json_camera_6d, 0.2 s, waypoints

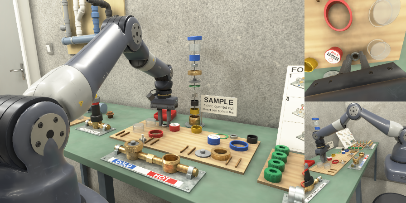R 55 98 964, 4 97 22, -90 -6 44, 27. Base. Camera 340, -4 -97 -23
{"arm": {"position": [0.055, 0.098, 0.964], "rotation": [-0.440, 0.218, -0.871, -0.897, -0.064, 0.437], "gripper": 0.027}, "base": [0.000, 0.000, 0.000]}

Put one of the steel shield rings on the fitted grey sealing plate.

{"arm": {"position": [0.056, 0.098, 0.964], "rotation": [-0.438, 0.216, -0.873, -0.898, -0.061, 0.435], "gripper": 0.017}, "base": [0.000, 0.000, 0.000]}
